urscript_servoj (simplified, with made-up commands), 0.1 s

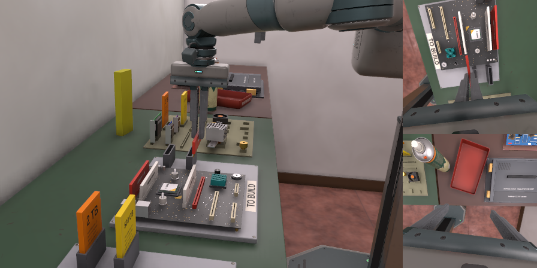R joints 102 59 -85 125 -76 99 -113, 475 -296 271, 0 0 -100, 0 -100 0, 128. L joints 99 76 -108 109 -91 80 -50, 503 500 111, 0 0 -100, 99 13 0, 5. Torso joints 787. Base. Camera 265 1342 411, 25 -91 -33, -96 -27 3
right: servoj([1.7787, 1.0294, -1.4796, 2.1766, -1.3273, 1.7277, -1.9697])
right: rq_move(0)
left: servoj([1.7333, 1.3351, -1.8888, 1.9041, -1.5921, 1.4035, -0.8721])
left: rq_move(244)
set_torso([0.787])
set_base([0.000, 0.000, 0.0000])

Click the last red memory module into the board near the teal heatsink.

left: servoj([1.7282, 1.4406, -1.8699, 1.8348, -1.5971, 1.4268, -1.0424])
left: rq_move(254)
set_base([0.000, 0.000, -0.0003])
